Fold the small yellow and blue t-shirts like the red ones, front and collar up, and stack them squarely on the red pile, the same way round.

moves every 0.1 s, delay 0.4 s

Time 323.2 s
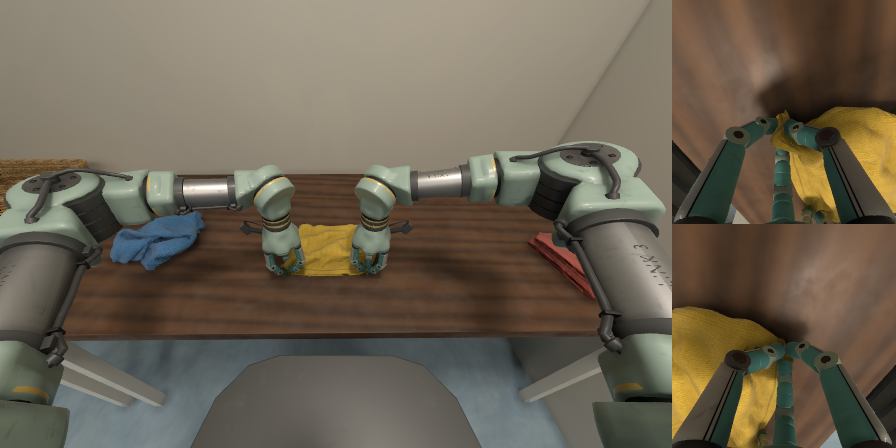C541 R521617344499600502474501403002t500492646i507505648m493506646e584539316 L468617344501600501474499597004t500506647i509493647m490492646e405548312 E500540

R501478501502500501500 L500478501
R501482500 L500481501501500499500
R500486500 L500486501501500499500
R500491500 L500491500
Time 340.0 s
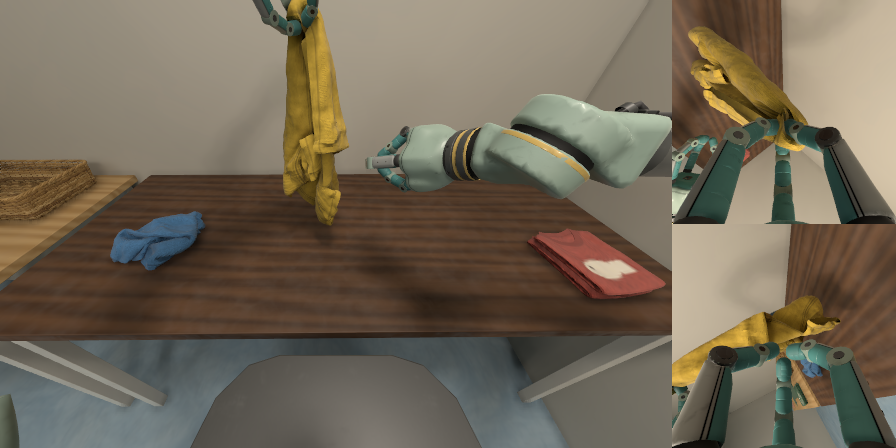C541 R518547347450540576463570439016t500482644i513508643m487507643e616526291 L485495368528570565453451573004t500507647i507493646m490492646e423494295 E500540

R476503518498499516500e487527520 L499487511
R476503517498500516500 L499487511
R476502516499500515500 L499488510501500500500
R478501514499500513500 L499489509
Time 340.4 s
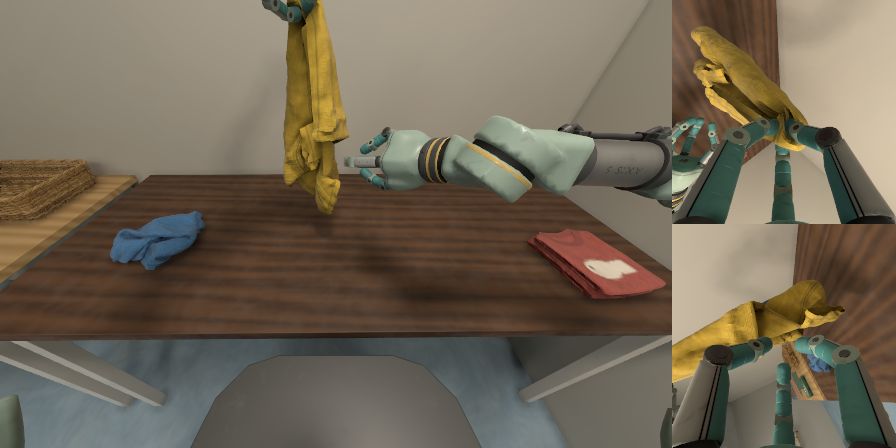C541 R510549353442533575458566438031t500476647i520512646m480512646e613534298 L485491373528570565453451573004t500507647i507493646m490492646e429493295 E500540

R480500512499499511500e485533516 L499491507
R485499509499500509500e485537514 L499492505
R489499506500500506500e487539512 L499494503
R494499503500500504500e491529507
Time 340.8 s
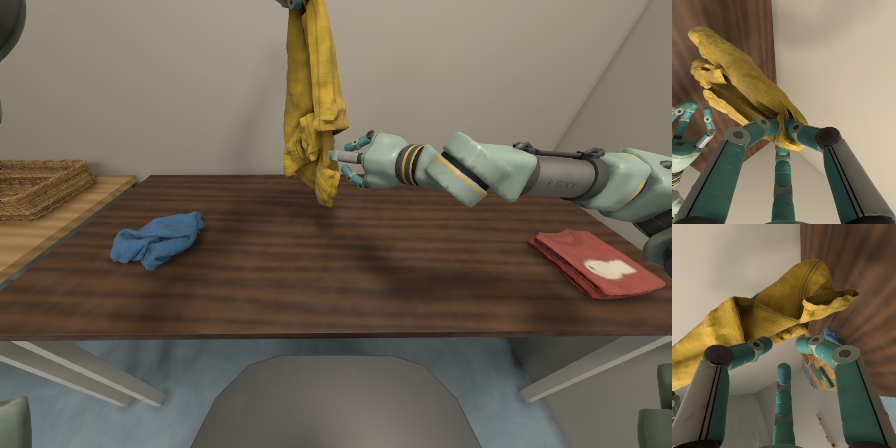C541 R502550359437523574447556437032t500476647i520512646m479512646e607544304 L485488377528570565453451573004t500507647i507493646m490492646e436491295 E500540

R497499500
hold
hold
hold
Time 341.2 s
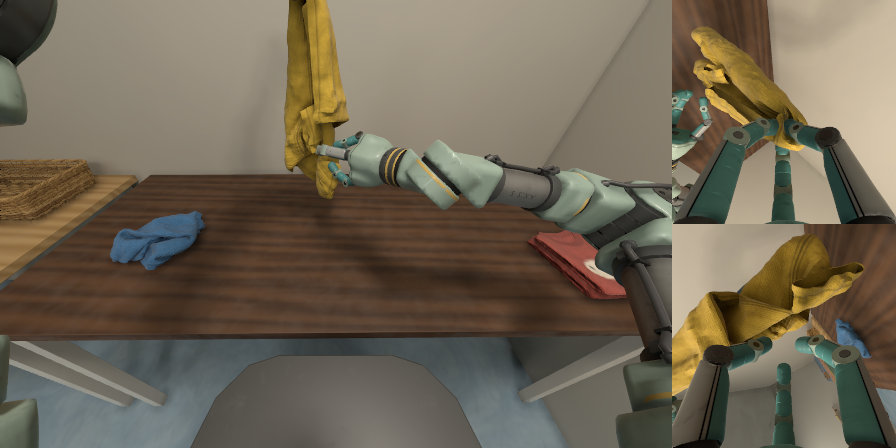C541 R497550363434518573442550436032t500476647i520512646m479512646e603555308 L485485379528570566453450573004t500507647i507493646m490492646e441491295 E500540

hold
hold
hold
L499500498
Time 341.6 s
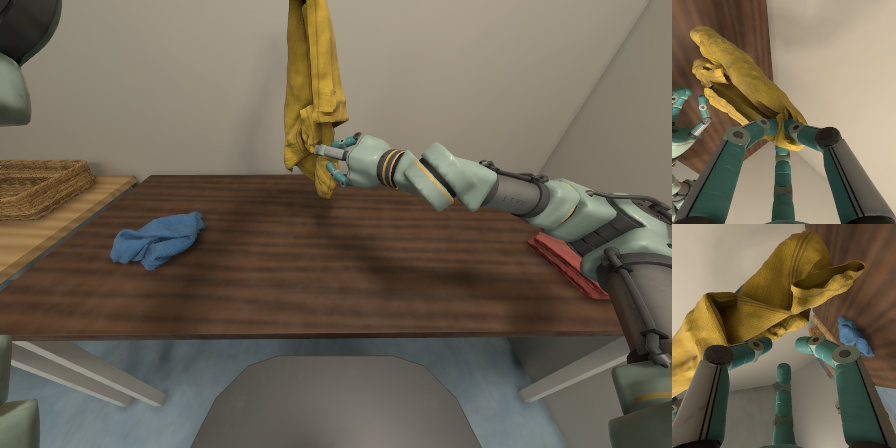C541 R497550363434517573441549436032t500476647i520512646m479512646e603556309 L485485379528570566453450573004t500507647i507493646m490492646e441491295 E500540

hold
hold
hold
hold
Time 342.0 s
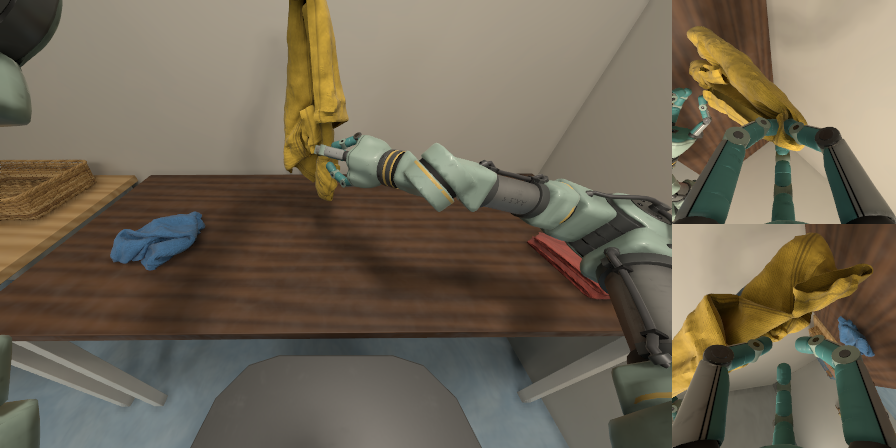C541 R497550363434517573441549436032t500476647i520512646m479512646e603556309 L485486379528570566453450573004t500507647i507493646m490492646e441491295 E500540

hold
R498499501500501499500
R495500503
R492501506499501499500
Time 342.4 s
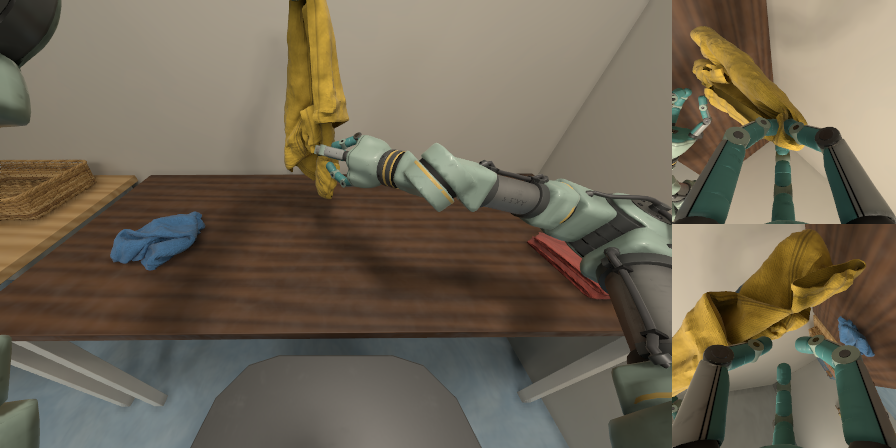C541 R497550363434517573441549436032t500476647i520512646m479512646e603556309 L485486379528570566453450573004t500507647i507493646m490492646e441491295 E500540

R490501507498501499500
R489501509498502498500
R488501510498502498500
R488501511498502498500
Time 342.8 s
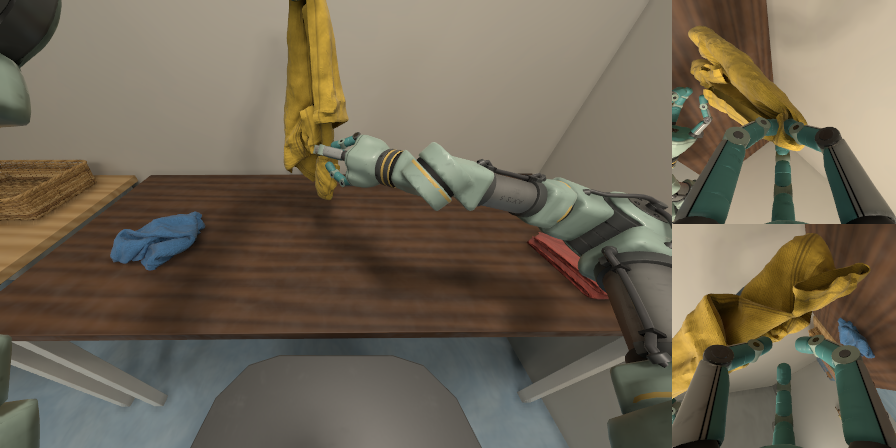C541 R496551364435518574441549436032t500476647i520512646m479512646e601556310 L485486379528570566453450573004t500507647i507493646m490492646e440491295 E500540

R488500512
R488499512499501499500
R488499512
R489498511
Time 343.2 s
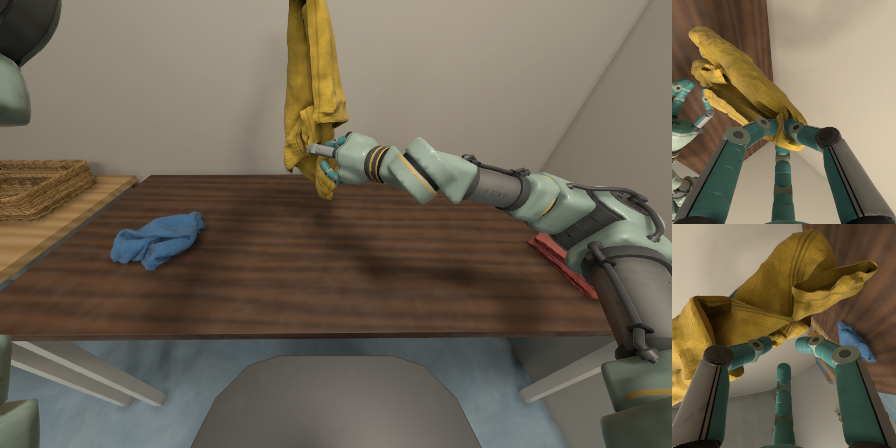C541 R492552368437521574441549436032t500476647i520512646m479512646e597555312 L485486379528570566453450573004t500507647i507493646m490492646e441491295 E500540

R491498509
R494499507
R496499504e495499502
R498499502
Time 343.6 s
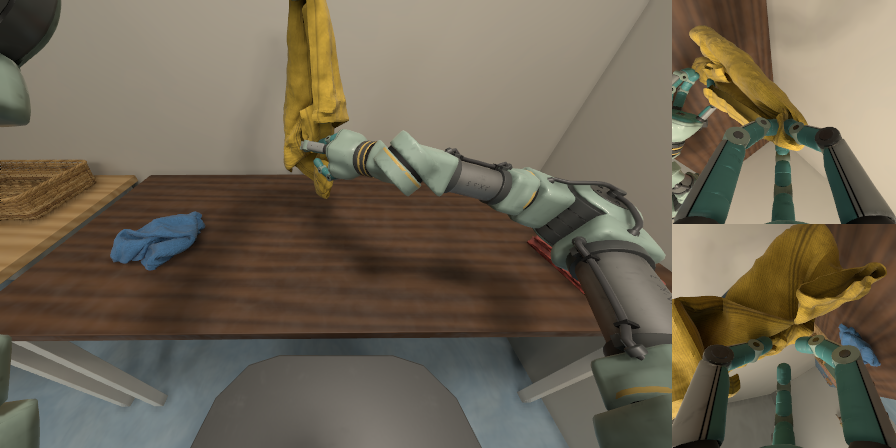C541 R488552373437522575441549436032t500476647i520512646m479512646e592554315 L485486379528570566453450573004t500507647i507493646m490492646e441491295 E500540

hold
hold
hold
hold
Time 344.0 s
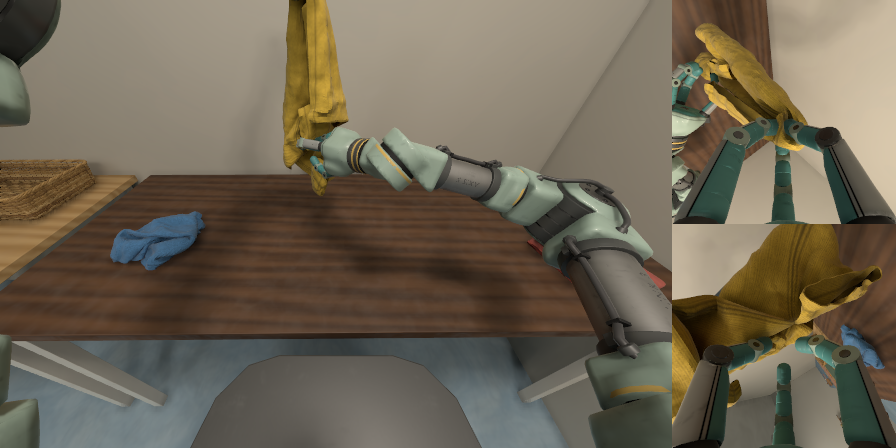C541 R487552375438522575441549436032t500476647i520512646m479512646e590554315 L485486379528570566453450573004t500507647i507493646m490492646e441491295 E500540

hold
hold
hold
hold
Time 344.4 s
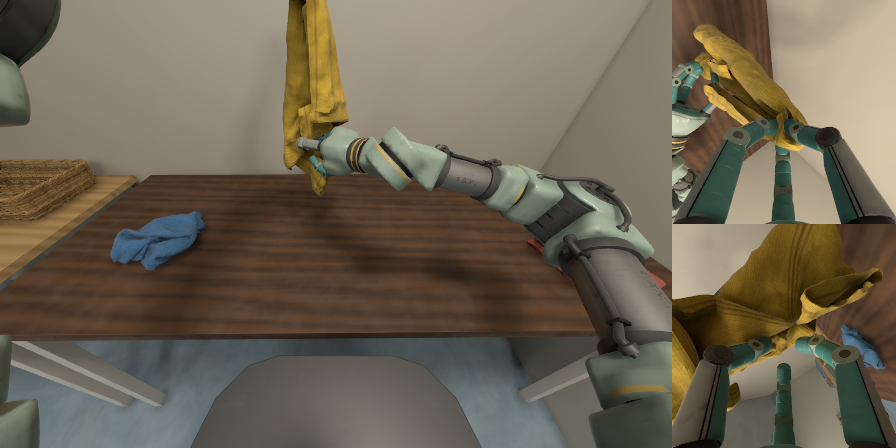C541 R486552375438522575441549436032t500476647i520512646m479512646e590554315 L485486379528570566453450573004t500507647i507493646m490492646e441491295 E500540

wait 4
R498498499t500504500i497499500m503499500
R497498500t500506500i496498500m504498500
R495498501t500506500m504498500
R495498501t500506500i496497500m504497500
R495498501t500506500i496497500m504497500
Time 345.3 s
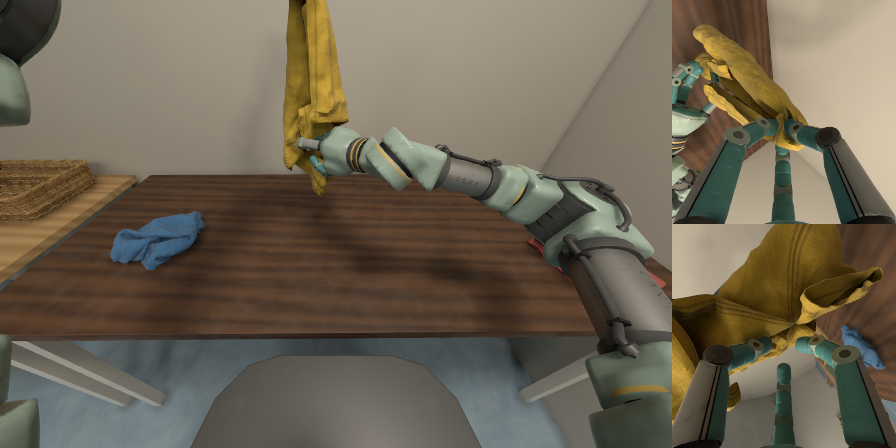C541 R487552375438522575441549436031t500476647i520512647m479512646e590554315 L485486379528570566453450573004t500507647i507493646m490492646e441491295 E500540

R495498500t500506500i496497500m504498500
R495498500t500506500i495498500m504498500
R496498501t500506500i495498500m504498500
Rt500506500i495498500m504497500
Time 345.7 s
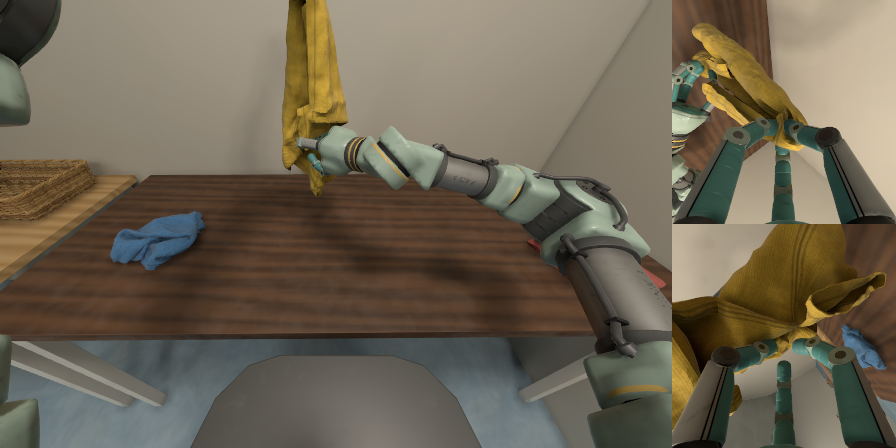C541 R485552376438522575441549436019t500484647i516509647m484509647e588554316 L485486379528570566453450573004t500507647i507493646m490492646e441491295 E500540

Rt500506500i495497500m505497500
R499499499t500506500i495497500m505497500
Rt500506499i495497499m505497499
Ri494496499m506497499
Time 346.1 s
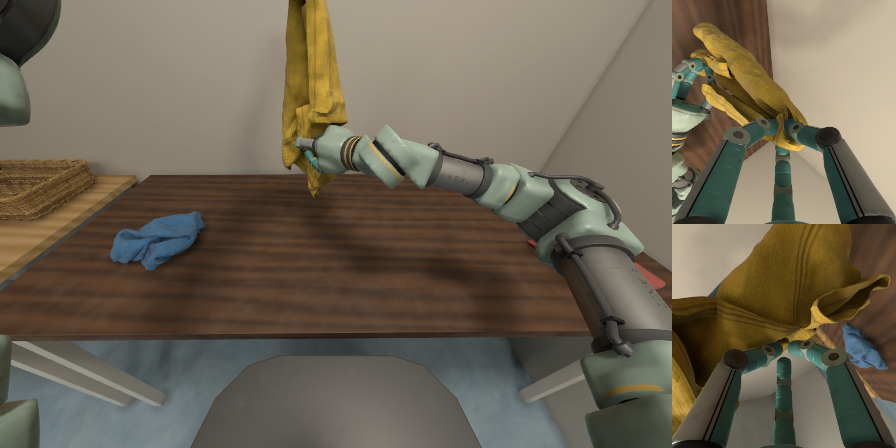C541 R484551377438522575441549436007t500492647i510506647m489507647e587554317 L485486379528570566453450573004t500507647i507493646m490492646e441491295 E500540

Ri494495499m506496499
Ri493495498m507495498
Ri495496497m505497498
Rt500514493i485490490m515491491
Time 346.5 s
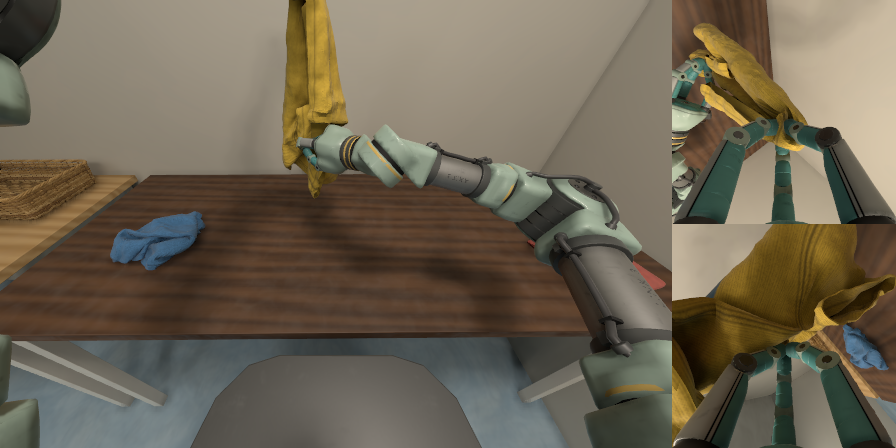C541 R483551377438522575441549436000t500495648i507506648m492505648e587554317 L485486379528570566453450573004t500507647i507493646m490492646e441491295 E500540

Rt500525484i472483477m527484478
Rt500534474i462477461m537478462
Rt500535472i461476458m539477459
hold
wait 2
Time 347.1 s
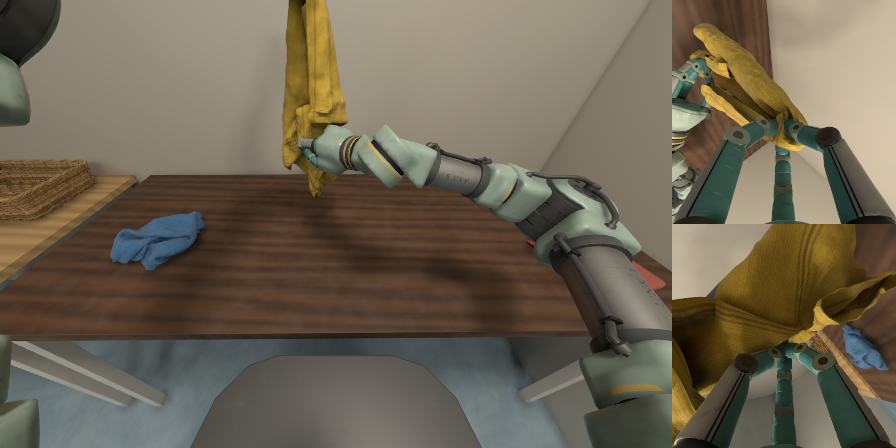C541 R483552377438522575441549436000t500496648i506505648m494504648e587554317 L485486379528570566453450573004t500507647i507493646m490492646e441491295 E500540

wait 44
R502498495t500530477i465478464m534479465 L500499498500499500500
R505498492t500510490i483488483m517489483 L500499498500498500500
R509497487499501499500t500486497i508502496m492503496 L500499497500496500500
R512497484t500476501i518508499m483509499 L501499497500495500500
R514497481498502498500t500481501 L501499497500494500500
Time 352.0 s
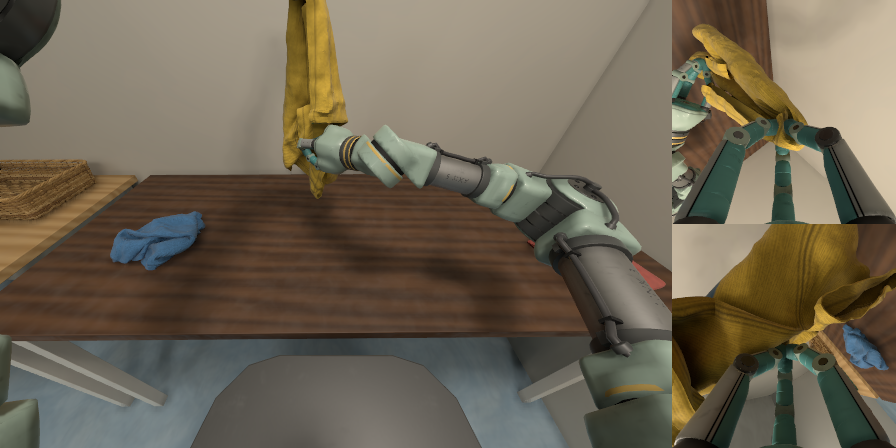C541 R483552377438522575441549436000t500497648i505505648m495505648e587554317 L485486379528570566453450573004t500507647i507493646m490492646e441491295 E500540

R515497479e515492493 L501499497500494500500
R516496478498502498500e516488492 L501499497501493500500
R515496478498502498500 L501499496501492500500
R512496481498502498500 L501499496502489499500
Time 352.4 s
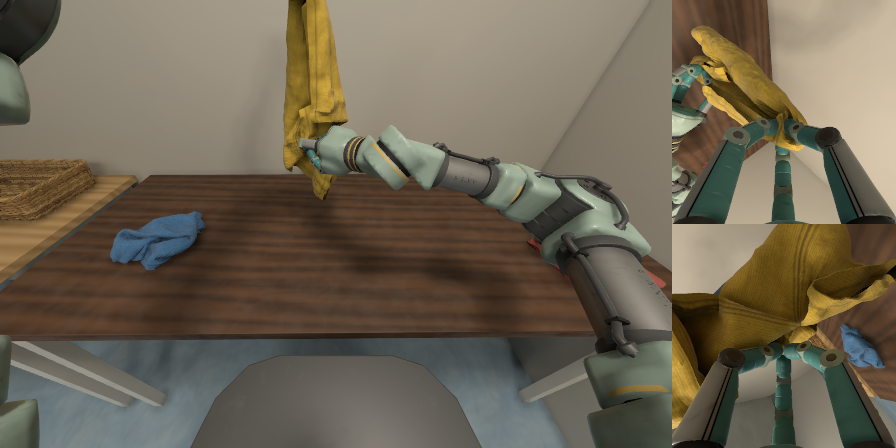C541 R486551374438524575440549436011t500485646i511506644m489506644e589553316 L485486379526570567450450571004t500507647i507493646m490492646e441490295 E500540

R509496484498502499500 L501499495502485499500
R507497487498503499500 L501500496503482498500
R506496489498503499500 L501500495504481498500
R505497489498503498500 L501500495504481499500
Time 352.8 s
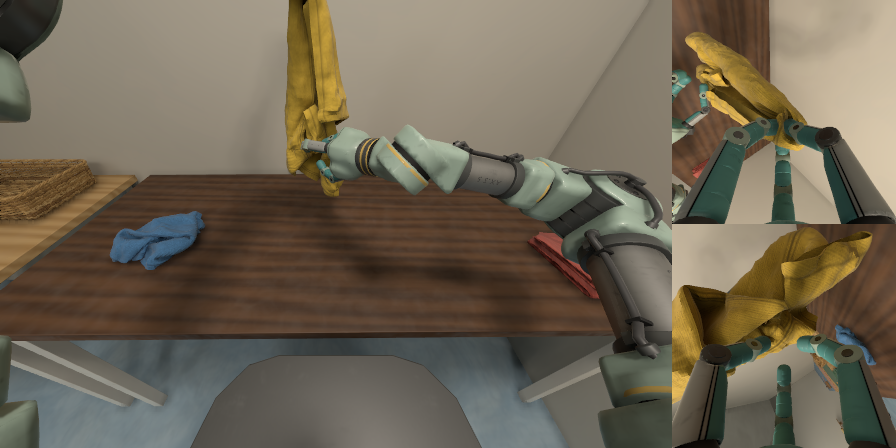C541 R492550366441527576440548436036t500474646i523513646m477513646e595548312 L485485379519570569444450566004t500507647i507493646m490492646e443489294 E500540

R504497490 L501500494504481499500
R504497490499503499500 L501500494504480499500
R504497490499503499500 L501501494504480499500
R503496490498503499500 L502500494504480499500
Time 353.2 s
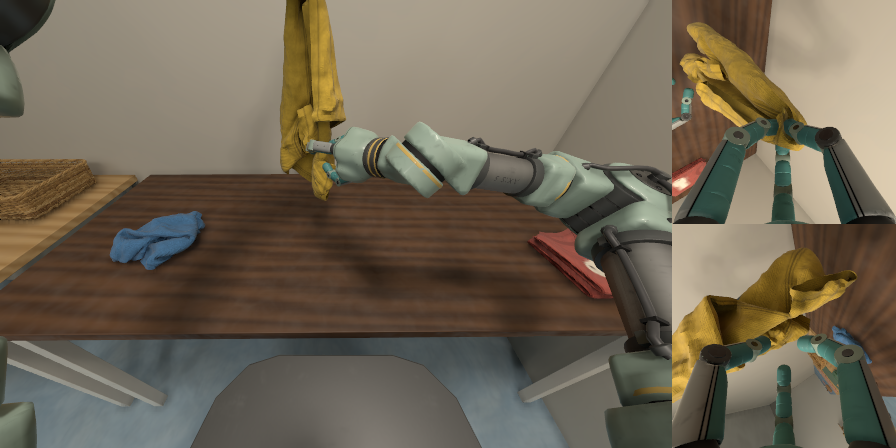C541 R495549362443529577439548437036t500474646i523513646m477513646e596546312 L485485378508567573432449554004t500507647i507494646m490492646e444488293 E500540

R502496491498503499500 L501500493504481498500
R502496492498503499500 L501500493504482498500
R502497493 L500501494503484499500
R501497494499502499500 L500501495502488499500
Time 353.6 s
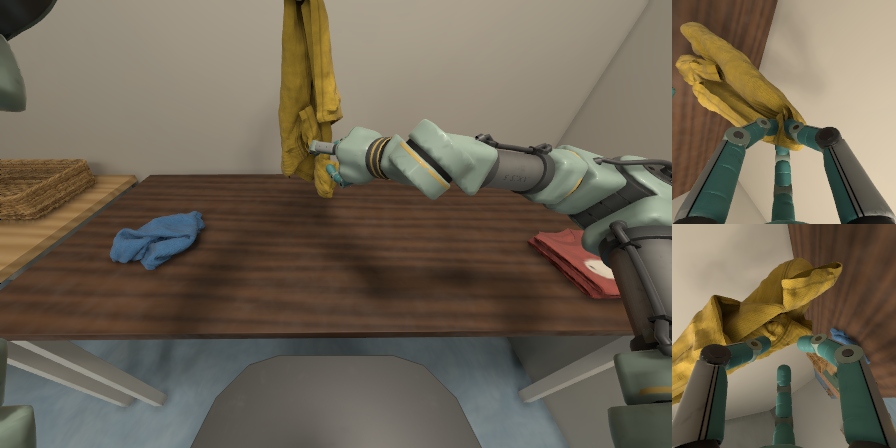C541 R497549359447531579437547438036t500474646i523513646m477513646e597542311 L486486377489564576420448531004t500507647i507494646m490492646e450486290 E500540

L500500496502492500500
R499498497 L499499497501495500500
hold
hold
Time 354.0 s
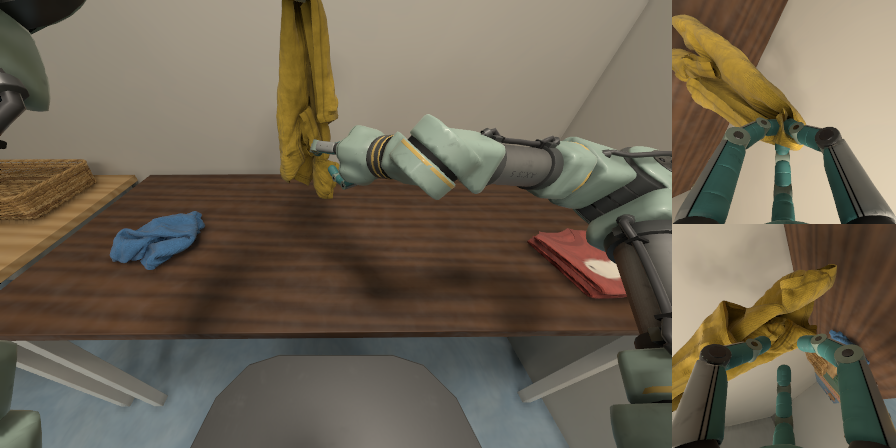C541 R498548357449533579436547439036t500474646i523513646m477513646e596540311 L486486375474561575415449512003t500507647i507494646m490492646e458486289 E500540

hold
hold
hold
hold
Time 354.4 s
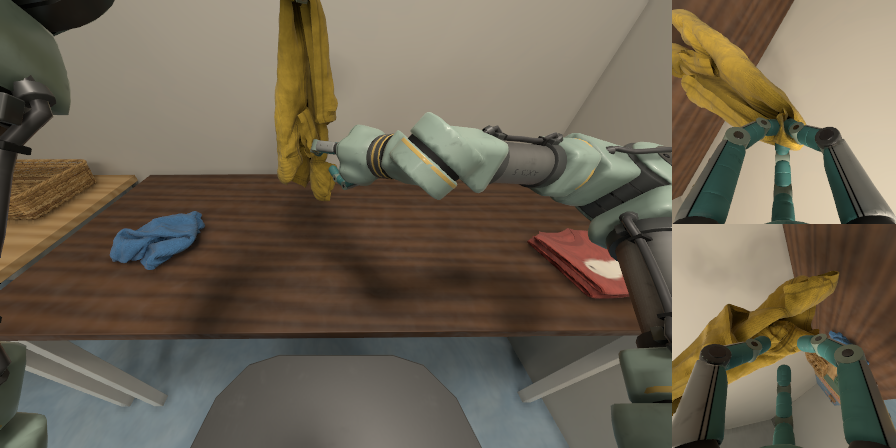C541 R498548356450534580435547440036t500474646i523513646m477513646e596539311 L486486375470560574414449507003t500507647i507494646m490492646e460486289 E500540

hold
hold
hold
hold
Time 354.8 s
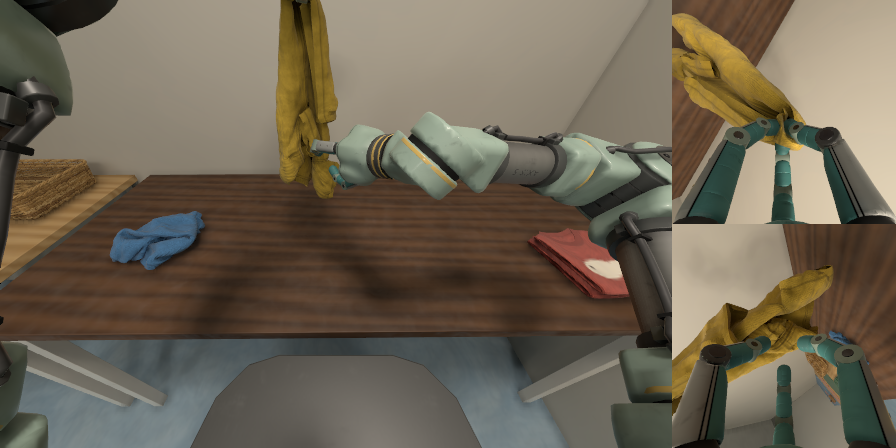C541 R498548356450534580435547440036t500474646i523513646m477513646e596539311 L486486375470560574414449507003t500507647i507494646m490492646e460486289 E500540

hold
hold
hold
hold
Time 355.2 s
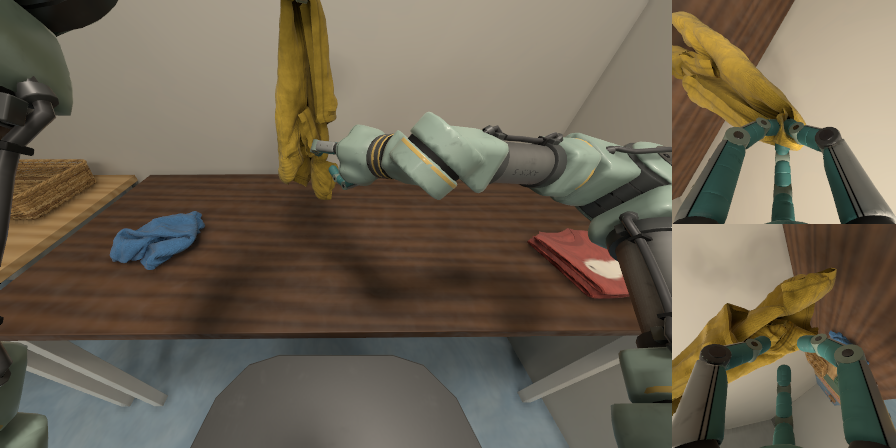C541 R498548356450534580435547440036t500474646i523513646m477513646e596539311 L486486375470560574414449507003t500507647i507494646m490492646e460486289 E500540

hold
hold
hold
hold
R498499500
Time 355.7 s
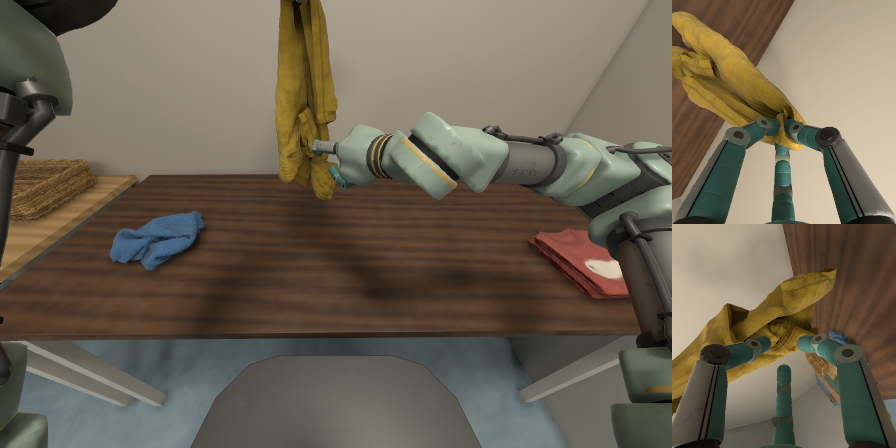C541 R498548356450534580435547440036t500474646i523513646m477513646e596539311 L486487375470560574414449507003t500507647i507494646m490492646e460486289 E500540

R496500503t500505499i494497498m506497498
R493501506t500502500i498499500m502499500
R491502508t500506498i493496497m507496498
R490502510t500499501i501501501m499500501e492503505
R490502511
R489502511
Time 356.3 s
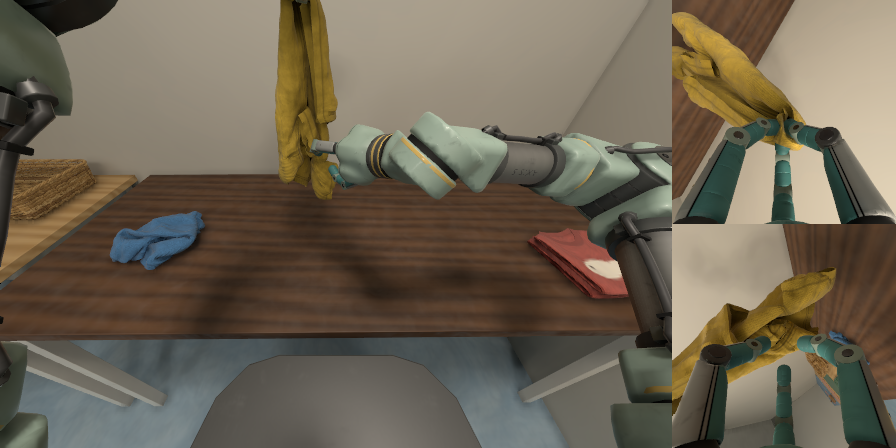C541 R497548357450534580435547440031t500477646i520512646m480512645e595540311 L486486375470560574414449507003t500507647i507494646m490492646e460486289 E500540

R489502511t500499500
R489502512
R490502512
R490503513
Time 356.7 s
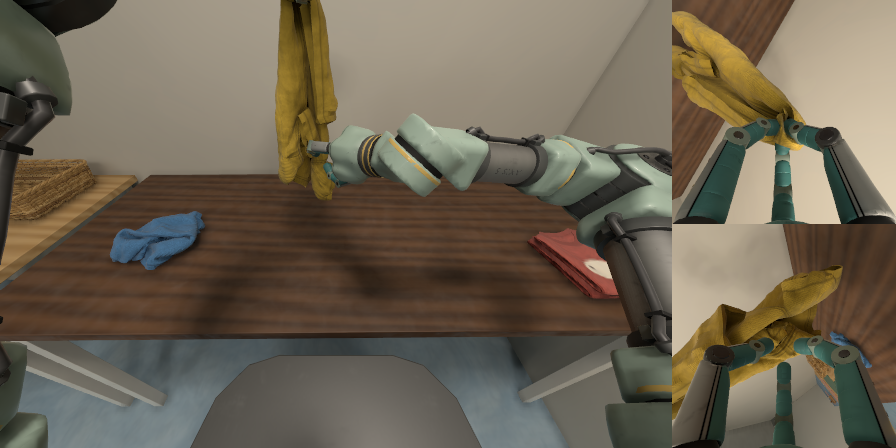C541 R494549361450534580435547440030t500477647i520512646m480511646e592541313 L486487375470560574414449507003t500507647i507494646m490492646e459486289 E500540

R490502512
R490502512
R491502512
R491502511
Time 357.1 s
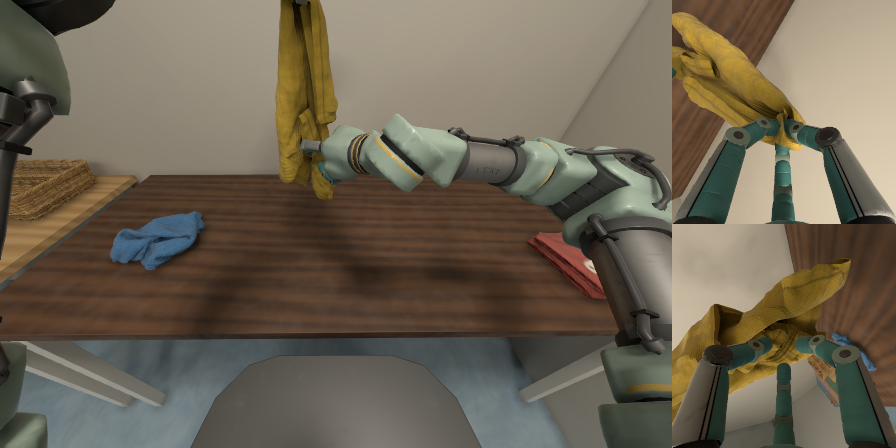C541 R491551365450534580435547440031t500476647i520512646m480512646e588542315 L486487375470560574414449507003t500507647i507494646m490492646e459486289 E500540

R492501509
R494500507
R496500505
hold
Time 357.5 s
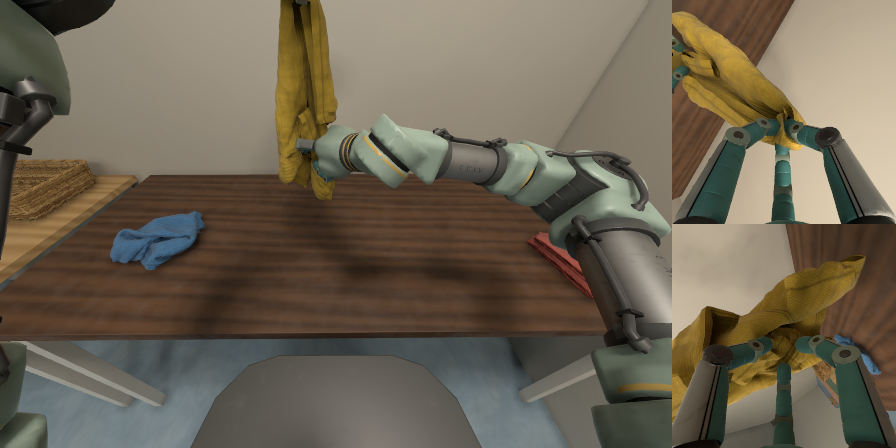C541 R488552370450534580435547440031t500476647i520512646m480512646e585544316 L486487375470560574414449507003t500507647i507494646m490492646e459486289 E500540

hold
hold
hold
hold
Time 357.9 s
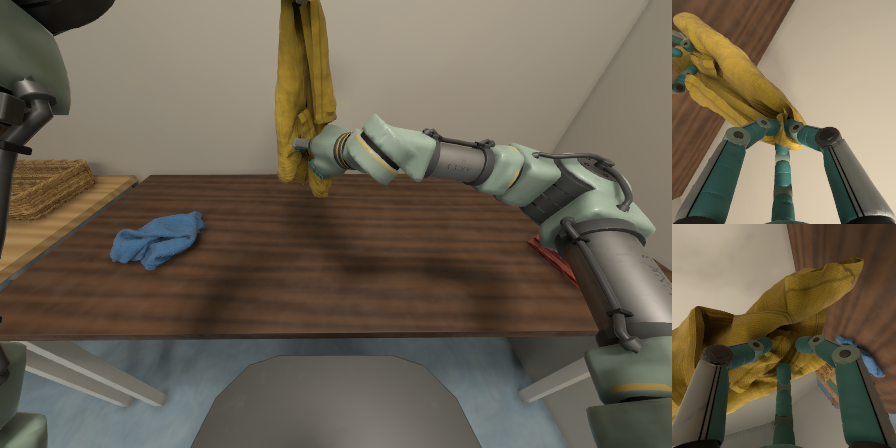C541 R486553373450534580435547440031t500476647i520512646m480512646e583545317 L486487375470560574414449507003t500507647i507494646m490492646e459486289 E500540

hold
hold
hold
hold
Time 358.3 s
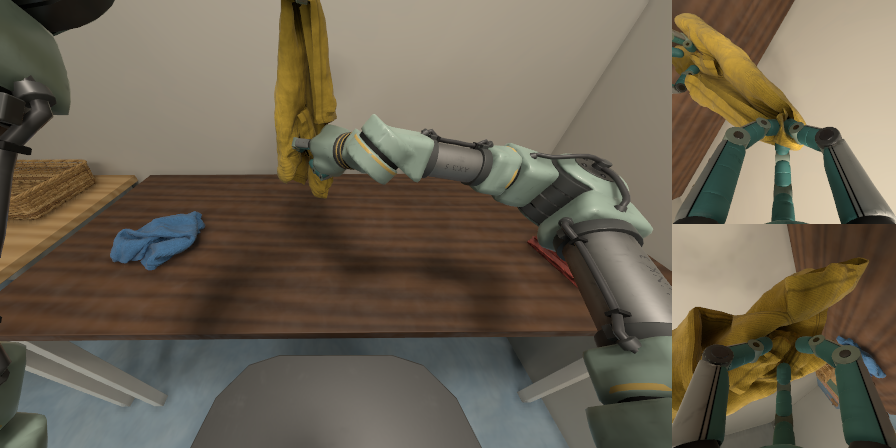C541 R486553373450534580435547440031t500476647i520512646m480512646e583545317 L486487375470560574414449507003t500507647i507494646m490492646e459486289 E500540

hold
hold
hold
hold
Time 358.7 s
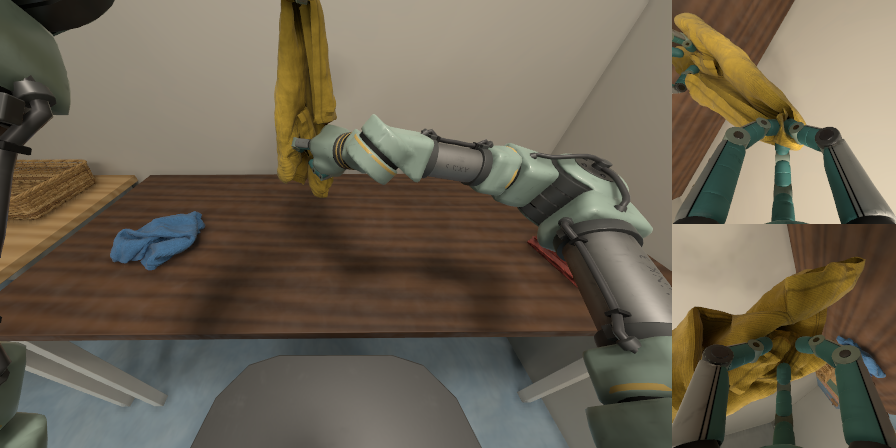C541 R486553373450534580435547440031t500476646i520512646m480512646e583545317 L486487375470560574414449507003t500507647i507494646m490492646e459486289 E500540

hold
R499498500497504498500
R498498501494509497500e484480502
R496498502492512496500
R496499502492514496500
R496499502491514496500e472473501
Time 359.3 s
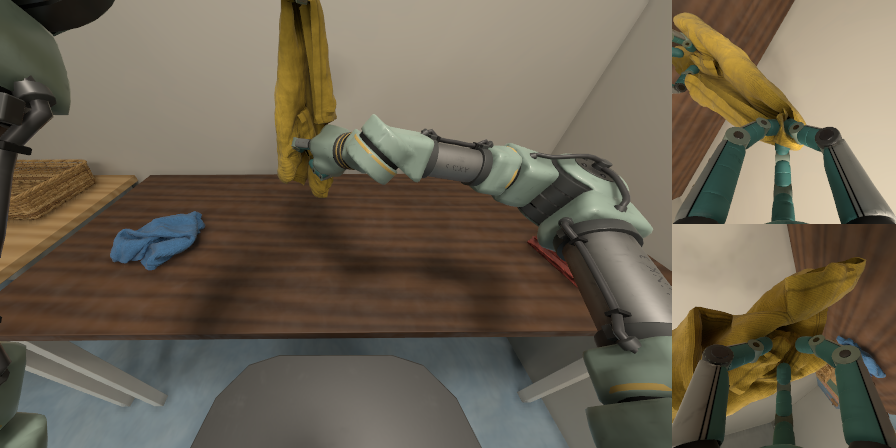C541 R486553373451535580435547440031t500476646i520512646m480512646e583545317 L486487375470560574414449507003t500507647i507494646m490492646e459486289 E500540

R497499503492513496500e473469498
R498498502494509497500
R499498500497505498500
hold
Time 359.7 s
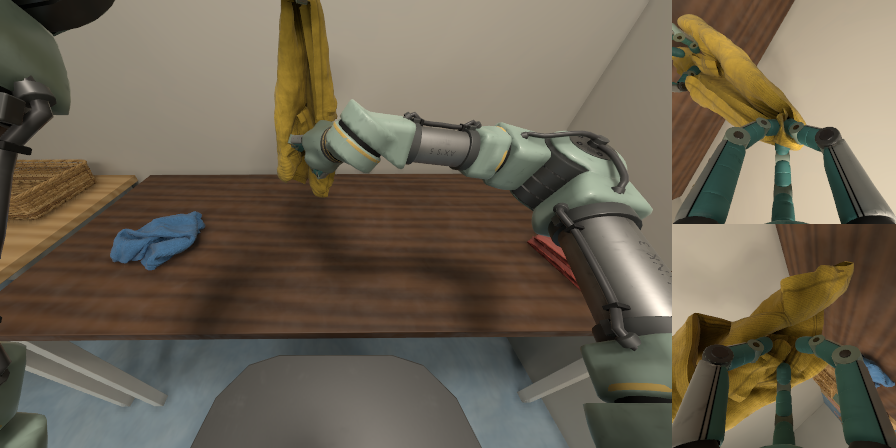C541 R485553374465545582428544446032t500476646i520512646m480512646e575535318 L486487375470560574414449507003t500507647i507494646m490492646e459486289 E500540

hold
hold
hold
hold
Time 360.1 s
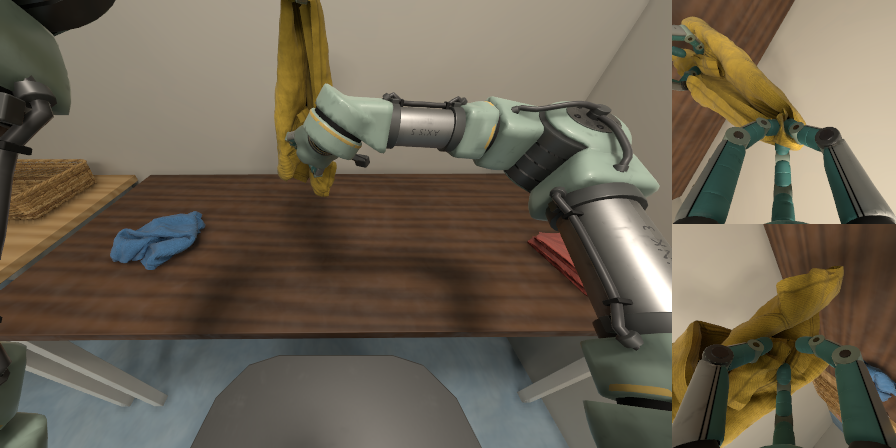C541 R485553375473550583425543450032t500476646i520512646m480512646e570529317 L486487375470560574414449507003t500507647i507494646m490492646e460486289 E500540

Rt500504500i497498500m503499500
Rt500505500i496497500m504498500
R500499500t500505500
Rt500505500i496497500m504498500
Rt500505500i496498500m504498500
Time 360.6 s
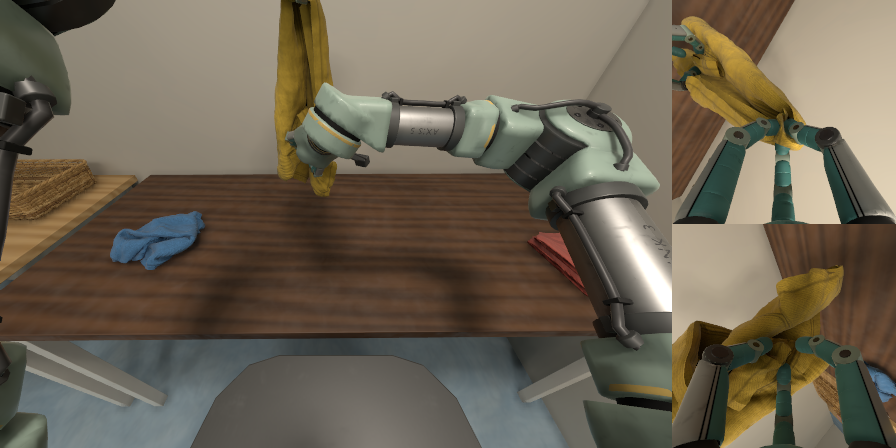C541 R485553375473550582425543450031t500476646i520512647m480512646e570529317 L486487375470560574414449507003t500507647i507494646m490492646e460486289 E500540

Rt500505500i496498500m504498500
Rt500505500i495498500m504498500
Rt500505500i495498500m504498500
Rt500505500i495497500m504497500
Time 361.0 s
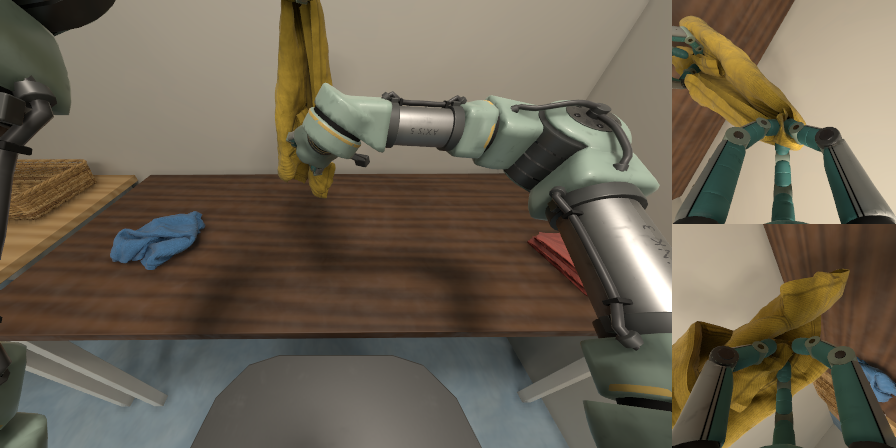C541 R485553375473550582425543450021t500482647i516509647m484510646e570529317 L486487375470560574414449507003t500507647i507494646m490492646e460486289 E500540

Rt500505500i495497500m504497500
Rt500505500i495497500m504497500
Rt500505500i495497500m505497500
Rt500506499i494496499m505497499
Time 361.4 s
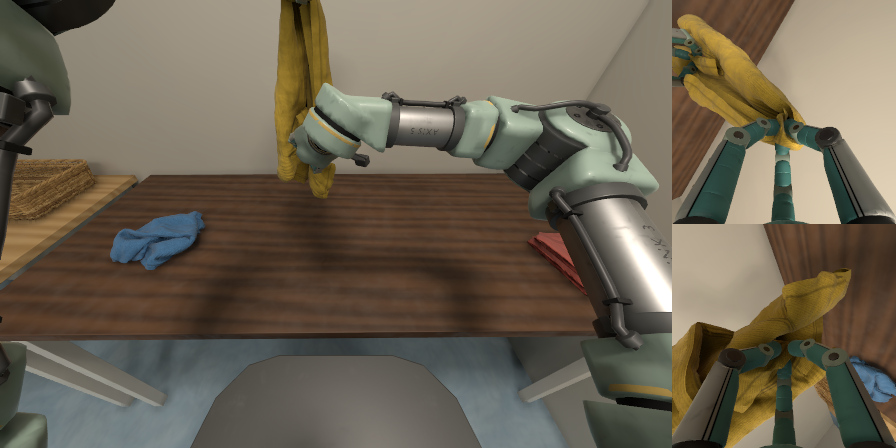C541 R485553375473550582425543450008t500489647i511506647m489507647e570529317 L486487375470560574414449507003t500507647i507494646m490492646e459486289 E500540

Ri493496499m507496499
Rt500509495i489494494m510493494
Rt500522487i474485480m526484481
Rt500532477i463478463m538478464
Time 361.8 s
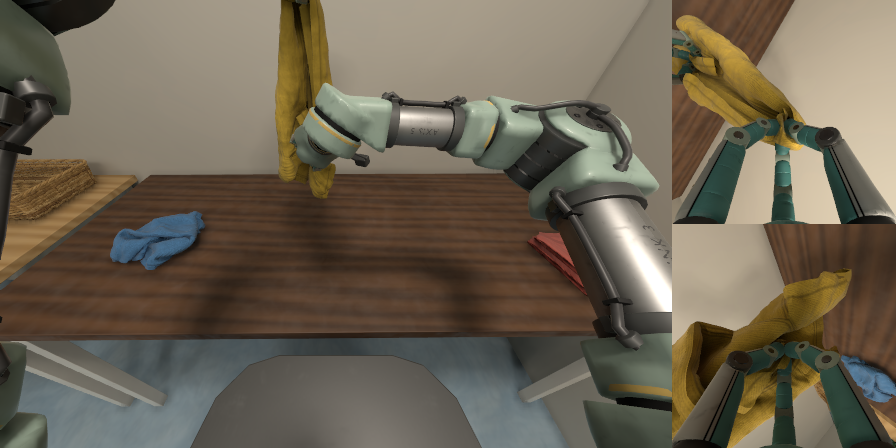C541 R485553375473550582425543450002t500492648i507505648m491506648e570529317 L486487375470560574414449507003t500507647i507494646m490492646e459486289 E500540

Rt500535473i460477457m541476458
hold
Rm540476459
hold
hold
R499498499
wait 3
R500498500
hold
hold
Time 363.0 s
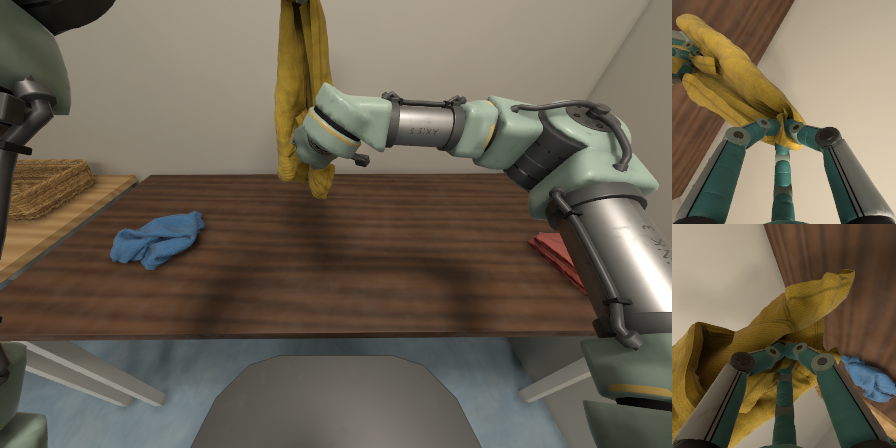C541 R485553375473550582425543450000t500494648i505504648m492506648e570529317 L486487375470560574414449507003t500507647i507494646m490492646e460486289 E500540

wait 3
R501499496500499499500 L498499498500503499500
R503499492500498499500 L497499497499506498500
R507498488500497498500 L495500497498511497500
R510497485500497498500 L494501496497514497500
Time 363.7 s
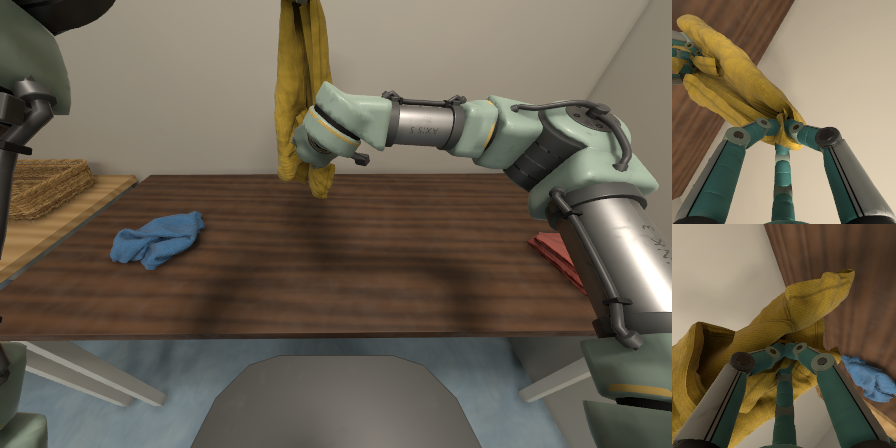C541 R485553376473550582425543450000t500494648i505504648m492506648e570529317 L486487375470560574414449507003t500507647i507494646m490492646e459486289 E500540

R514496483500496497500 L493503495496517497500
R516495482500495496500 L491504494495518496500
R520494482500495496500 L490506494495519496500
R521493483499495496500 L489506493495519496500
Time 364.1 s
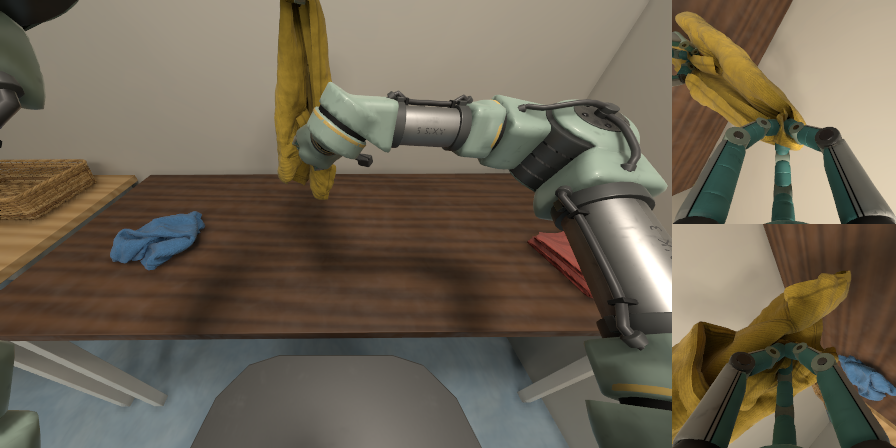C541 R487553373472550582427545448000t500494647i505504648m492506648e573528316 L485487374479562575414451517003t500507647i507494646m490492646e452485289 E500540

R523492484499494495500 L489507492496518497500
R525490485499494494500 L488507491497517498500
R527487487500494493500 L488509491498516500500
R527484488500494493500 L488510491499514501500
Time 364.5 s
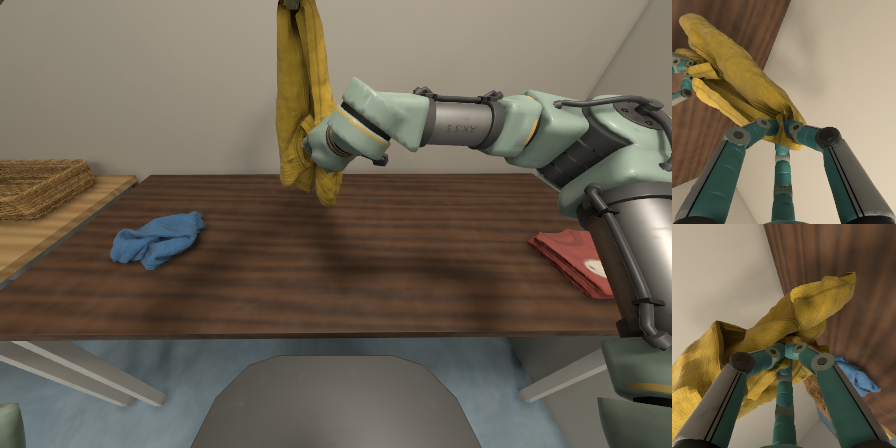C541 R494551367470552580433548444000t500494647i505504648m492506648e581527314 L482489373499567574418456538003t500507647i507493646m490492646e438487291 E500540

R527482490500494492500e525489484 L488511491500512502500
R527481491499494493500e524489483 L488511491500511502500
R526480492499495493500t500534474 L488511491500511502500
R526479492499495493500 L488511490500511502500
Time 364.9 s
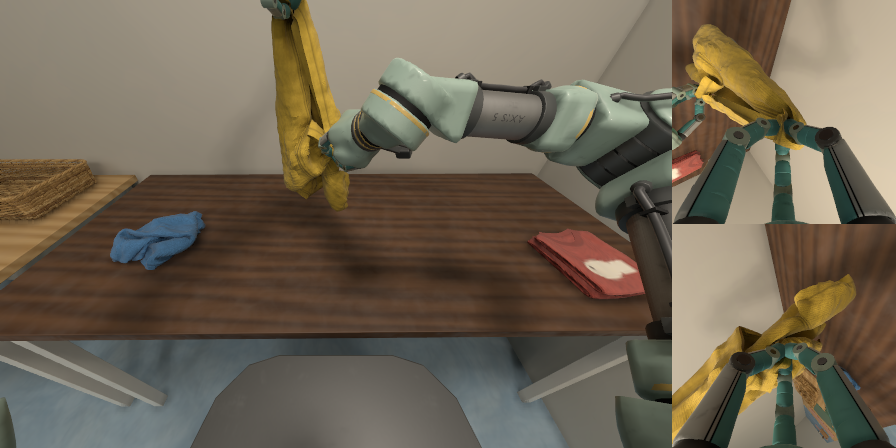C541 R501548363468554578440552439000t500494647i505504648m492506648e588525310 L479492371512569571426459553003t500507647i507493646m490492646e428490292 E500540

R525477493500495493500 L488511491500510502500
R525476494500495493500 L489511490500510503500
R523476496500494493500 L490511490500511503500e480517504
R523475497499494492500 L490512490501511503500e480517504
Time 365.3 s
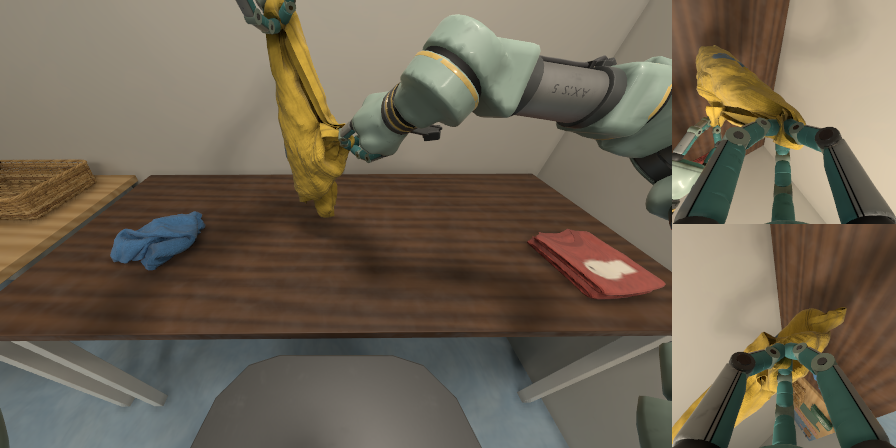C541 R512542360468558575450556434000t500495647i505504648m492506648e598520303 L475497368521569569436457563003t500507647i507493646m490492646e415495292 E500540

R522474498499493492500 L489513491501510502500
R520472498500492492500 L490513491501508502500
R519471498500492492500 L490513490501507503500
R518471499500492491500 L492512489501507503500
